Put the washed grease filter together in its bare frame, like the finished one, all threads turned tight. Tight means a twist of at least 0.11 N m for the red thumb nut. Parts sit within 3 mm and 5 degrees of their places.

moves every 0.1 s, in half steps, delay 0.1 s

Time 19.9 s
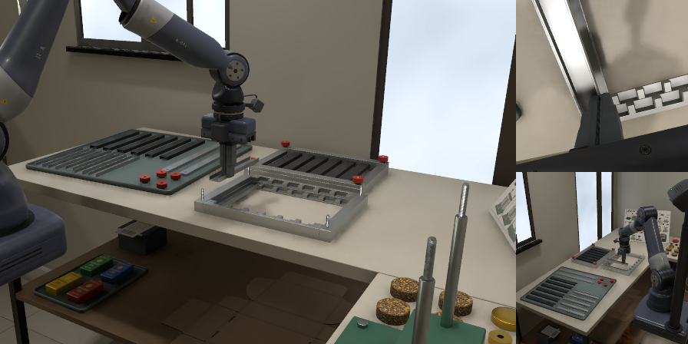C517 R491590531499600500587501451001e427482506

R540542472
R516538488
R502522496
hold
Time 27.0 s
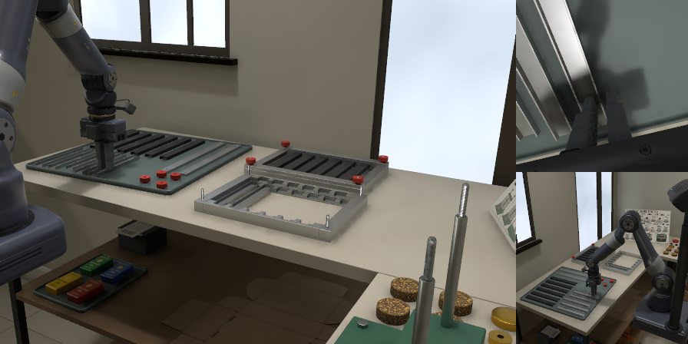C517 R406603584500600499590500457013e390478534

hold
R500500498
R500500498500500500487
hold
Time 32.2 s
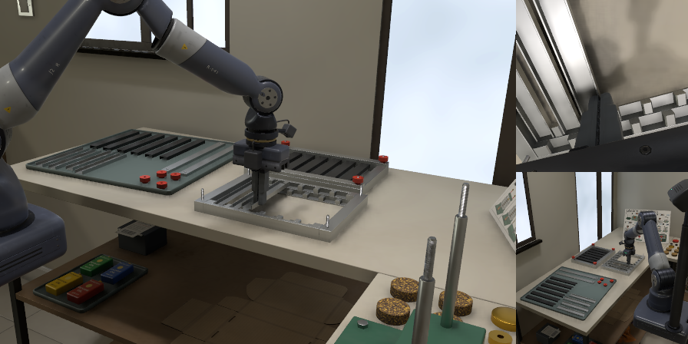C517 R504601522500600500587500451001e439492504

R498510500
R498510500
R500510498
R498510500
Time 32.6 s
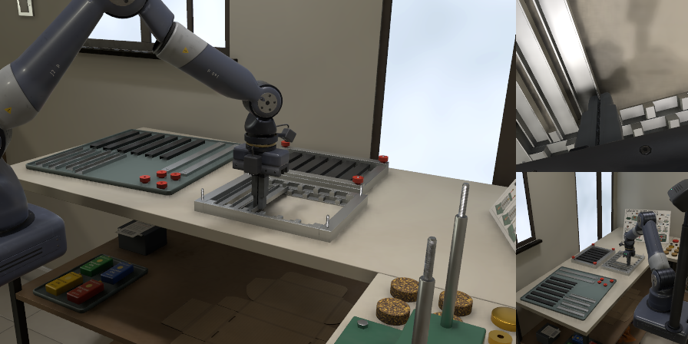C517 R504603522500600500587500451001e440493504

R498506500
hold
hold
R498498500500500500510
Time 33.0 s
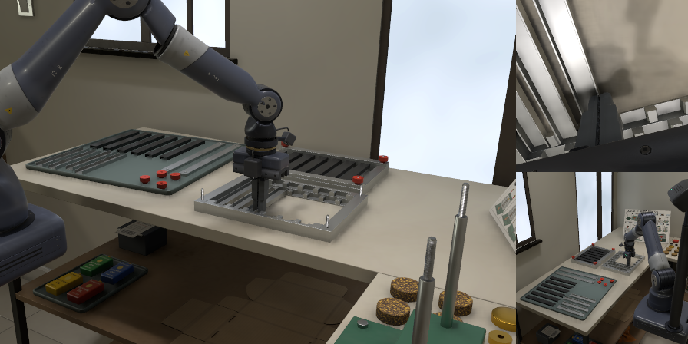C517 R504604522500600500587500451001e441493504

R498498500500500500509
hold
hold
hold
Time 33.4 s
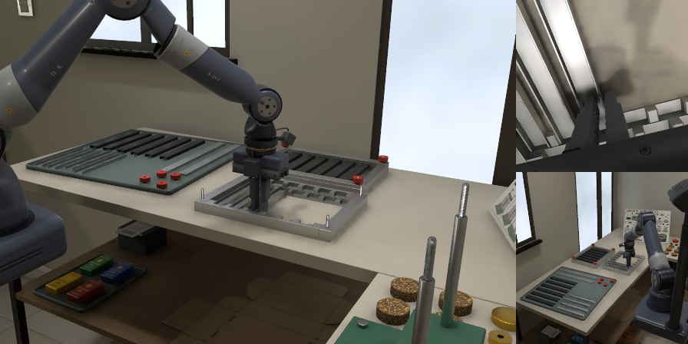C517 R504604522500600500587500451010e441493504

R498480500
R496458500
R482436510
R464426522500500500503
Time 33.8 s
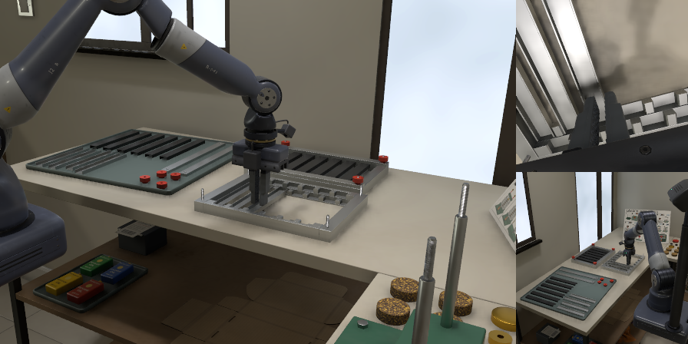C517 R503596523500600500587500451010e437489504

R438440535500498500500
R416464545
R405484551
R403494553500498500500
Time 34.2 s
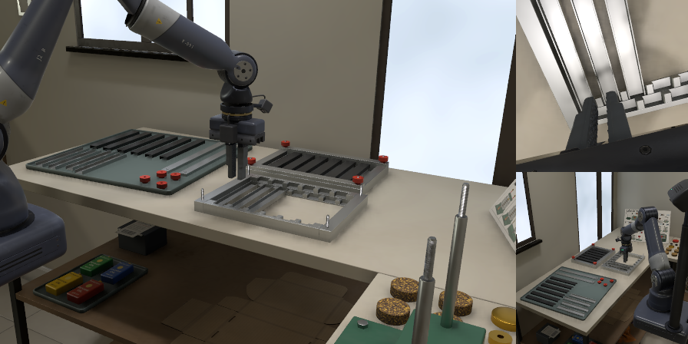C517 R486588532500600500588500452013e423480506

R403500553
R403500553500498500500
R405498553
R405498553500498502500
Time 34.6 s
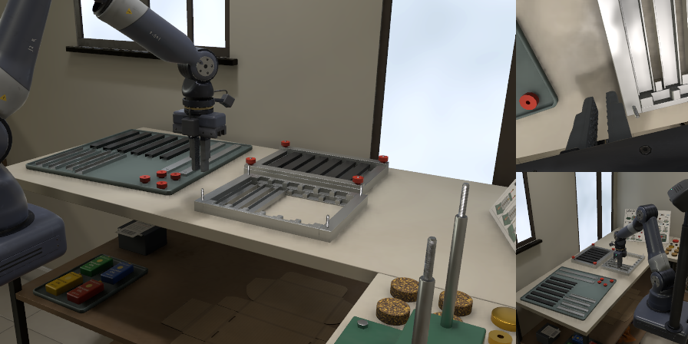C517 R463588545501600499588499453013e411474509

R405500553
R403500553502498502500
R405498553502496500500
R405498553
